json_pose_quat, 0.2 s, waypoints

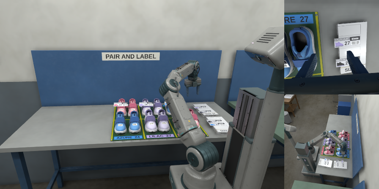R -99 -575 138, -15 -11 -98, -99 -3 15, 66. Base. Camera 402 646 585, -9 -94 -34, -100 9 1
{"arm": {"position": [-0.099, -0.575, 0.138], "rotation": [0.093, 0.719, -0.689, -0.015], "gripper": 0.066}, "base": [0.000, 0.000, 0.000]}

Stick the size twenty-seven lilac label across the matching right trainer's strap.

{"arm": {"position": [-0.138, -0.581, 0.107], "rotation": [0.076, 0.722, -0.685, -0.063]}, "base": [0.000, 0.000, 0.001]}
